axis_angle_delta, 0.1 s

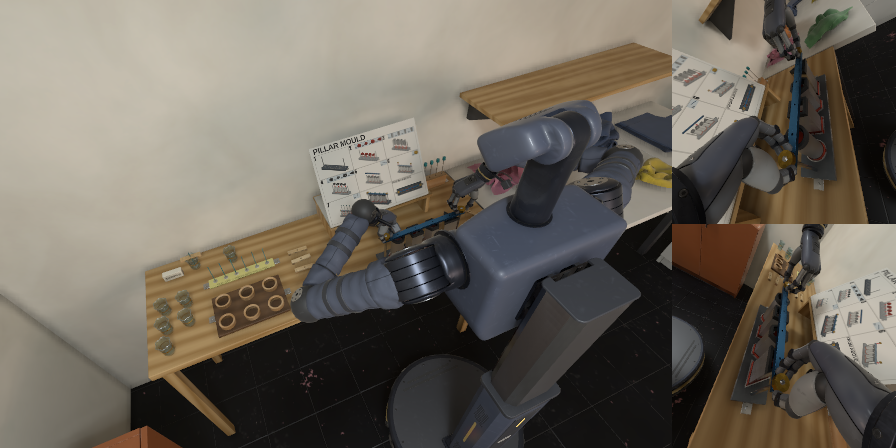R 449 -216 152, -1 -1 -100, 29 96 -1, 21, tips 14 29 124, 24 65 125, 6 65 125, -10 40 62, -21 39 56. L 447 91 154, 0 1 -100, -49 87 1, 20, tips 17 -30 124, 24 -65 124, 6 -66 125, -9 -41 62, -21 -40 56. Base. Camera -286 487 1097, 66 -20 -72, -37 -93 -8

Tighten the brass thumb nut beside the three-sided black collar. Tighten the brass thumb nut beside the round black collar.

right position: -0.1 0.2 0.0; rotation: 0.01 -0.03 -1.00 19.1; gripper: 0.6; thumb: 0.3 1.4 -0.4; index: -0.2 -0.7 -0.2; middle: 0.0 -0.8 -0.3; ring: 0.0 0.0 -0.3; little: 0.1 0.1 -0.2
left position: 0.1 0.0 0.0; rotation: -0.02 0.02 -1.00 26.0; gripper: 0.5; thumb: 0.0 -2.0 -0.6; index: -0.2 0.8 -0.2; middle: 0.0 1.2 -0.4; ring: -0.1 0.0 -0.3; little: 0.1 -0.1 -0.1
base: 0.0 0.0 0.0
